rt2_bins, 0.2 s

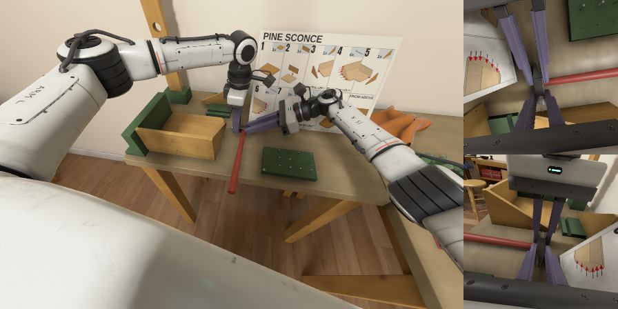R 571 113 20, -15 85 -51, 98 18 0, 20. L 563 160 16, 0 3 -100, -99 -16 -1, 20. Base. Head 20 52. Camera 141 24 415, 58 21 -79, 34 -94 0

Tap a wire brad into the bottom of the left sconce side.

0 128 131 129 128 128 128 255 128 128 128 128 128 128 255 128 128 128 128 128
